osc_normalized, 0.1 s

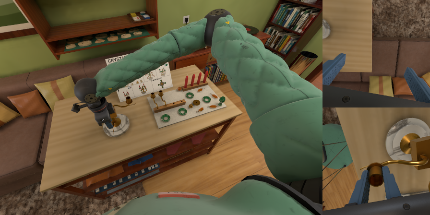R 499 137 197, 0 0 -100, 97 23 0, 24. L 538 598 556, 0 0 -100, 0 100 0, 110. Base. Head -9 50. Camera 137 -63 707, 63 -8 -78, -16 -99 -3

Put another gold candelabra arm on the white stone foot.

[0.000, 0.000, -0.004, 0.000, 0.000, 0.000, 1.00, 0.000, 0.000, 0.000, 0.000, 0.000, 0.000, -1.00, 0.000, 0.000, 0.000, 0.000, 0.000]
